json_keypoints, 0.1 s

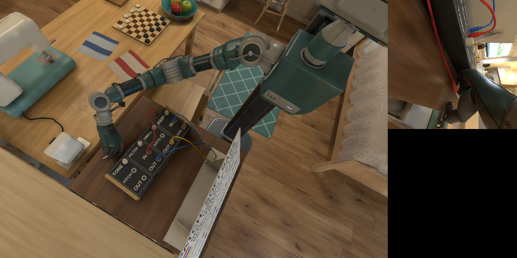R 588 -450 1, 58 -7 -81, 13 99 1, 29, tips 16 18 107, 15 80 110, 7 44 74, -10 40 66, -21 39 60. Base. Camera 616 -126 796, -38 -10 -92, -55 83 13
{"arm": {"points": [518.4, -441.7, 98.8, 584.4, -474.2, 0.9, 590.8, -425.9, 1.3], "thumb": [16.3, 18.0, 106.9], "index": [15.3, 79.6, 109.8], "middle": [6.6, 43.9, 73.8], "ring": [-9.6, 40.4, 65.9], "little": [-21.0, 39.0, 59.7]}, "base": [0.0, 0.0, 0.000]}

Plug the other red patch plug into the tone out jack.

{"arm": {"points": [517.8, -440.5, 97.6, 583.0, -476.8, -0.3, 590.2, -422.6, -0.3], "thumb": [15.4, 13.2, 109.8], "index": [15.0, 82.9, 112.1], "middle": [6.6, 43.9, 73.9], "ring": [-9.6, 40.5, 65.7], "little": [-20.8, 38.9, 59.8]}, "base": [-0.1, 0.0, -0.001]}
